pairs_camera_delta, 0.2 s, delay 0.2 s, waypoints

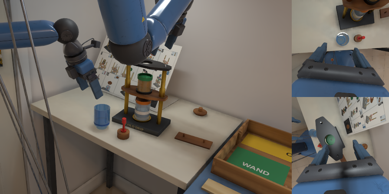R 54 -175 987, -29 69 67, 67 -35 65, 77. L -189 -25 966, 22 76 61, 67 34 -66, 82. Base. Camera 540, 8 -91 -40

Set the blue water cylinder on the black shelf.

R: position x=+79 y=+17 z=+50 rotation rx=-2.6 ry=+21.0 rz=+11.3 grip=-29 | L: position x=+19 y=+33 z=+23 rotation rx=+0.5 ry=+0.3 rz=+1.0 | base forward=+0 left=+0 turn_left=+0.0
